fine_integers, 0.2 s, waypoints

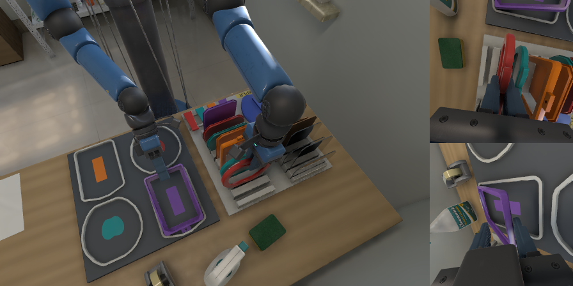R 557 -67 100, 69 4 -72, -72 -5 -70, 42. L 652 168 187, 1 -13 -99, -100 -7 0, 13. Base. Camera 853 -11 741, -46 17 -87, 35 94 0
55693,-6690,9971,-18201,17048,-6929,4233,65182,16835,18742,22240,-20827,1490,1308,0,0,0

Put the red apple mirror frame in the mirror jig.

55138,-6678,7291,-18311,17136,-6844,4231,65321,15660,19710,20720,-19399,4252,32,-13,-34,-8
